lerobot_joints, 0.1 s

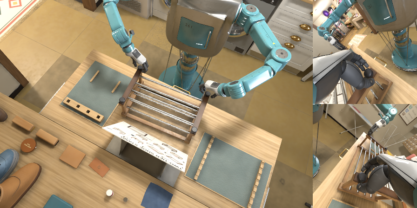R joints 104 57 -101 100 117 -55 -41, 476 -202 202, -1 1 -100, 25 97 1, 39, tips 12 19 124, 24 73 125, 6 75 126. L joints 99 46 -95 82 129 -78 -77, 479 199 204, 0 -1 -100, 32 95 -1, 38, tips 18 -20 124, 24 -73 125, 6 -72 125. Torso joints 345. Base. Camera 1139 114 1271, -41 -12 -90, -39 92 5
{"right_j1.pos": 103.9, "right_j2.pos": 56.8, "right_j3.pos": -100.8, "right_j4.pos": 100.4, "right_j5.pos": 117.4, "right_j6.pos": -55.2, "right_j7.pos": -40.6, "right_grip.pos": 41, "right_thumb_x.pos": 11.9, "right_thumb_y.pos": 19.4, "right_thumb_z.pos": 123.9, "right_index_x.pos": 24.1, "right_index_y.pos": 72.7, "right_index_z.pos": 124.9, "right_middle_x.pos": 6.4, "right_middle_y.pos": 74.6, "right_middle_z.pos": 125.5, "left_j1.pos": 98.9, "left_j2.pos": 45.9, "left_j3.pos": -94.5, "left_j4.pos": 82.3, "left_j5.pos": 129.0, "left_j6.pos": -77.7, "left_j7.pos": -76.9, "left_grip.pos": 39, "left_thumb_x.pos": 18.0, "left_thumb_y.pos": -19.8, "left_thumb_z.pos": 123.9, "left_index_x.pos": 24.3, "left_index_y.pos": -72.8, "left_index_z.pos": 125.2, "left_middle_x.pos": 5.9, "left_middle_y.pos": -72.4, "left_middle_z.pos": 124.9, "t1.pos": 345.2, "forward.pos": 0.0, "left.pos": 0.0, "turn_left.pos": 0.0}

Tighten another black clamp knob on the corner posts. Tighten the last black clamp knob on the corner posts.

{"right_j1.pos": 101.1, "right_j2.pos": 53.4, "right_j3.pos": -97.4, "right_j4.pos": 93.8, "right_j5.pos": 123.3, "right_j6.pos": -63.2, "right_j7.pos": -55.4, "right_grip.pos": 43, "right_thumb_x.pos": 15.0, "right_thumb_y.pos": 18.4, "right_thumb_z.pos": 123.9, "right_index_x.pos": 24.2, "right_index_y.pos": 74.7, "right_index_z.pos": 124.9, "right_middle_x.pos": 6.4, "right_middle_y.pos": 74.6, "right_middle_z.pos": 124.8, "left_j1.pos": 99.5, "left_j2.pos": 50.2, "left_j3.pos": -95.0, "left_j4.pos": 88.6, "left_j5.pos": 126.2, "left_j6.pos": -69.7, "left_j7.pos": -65.6, "left_grip.pos": 43, "left_thumb_x.pos": 16.0, "left_thumb_y.pos": -19.0, "left_thumb_z.pos": 124.4, "left_index_x.pos": 24.1, "left_index_y.pos": -75.0, "left_index_z.pos": 125.0, "left_middle_x.pos": 5.8, "left_middle_y.pos": -74.3, "left_middle_z.pos": 124.8, "t1.pos": 345.2, "forward.pos": 0.2, "left.pos": -0.2, "turn_left.pos": 0.0}
